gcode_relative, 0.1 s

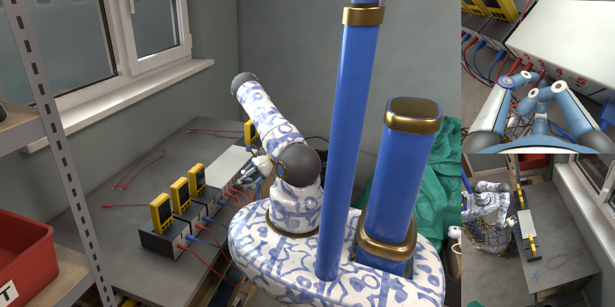R 347 -236 815, 61 58 -54, 17 -76 -63, 11, tips 0 -6 143, -18 -10 95, -5 13 146. Base. Camera -125 697 1501, 42 -78 -47, -89 -46 -4

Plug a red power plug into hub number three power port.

G91 G1 X0.6 Y-0.5 Z-0.7 A-0.1 B-0.2 C0.3 S11.5
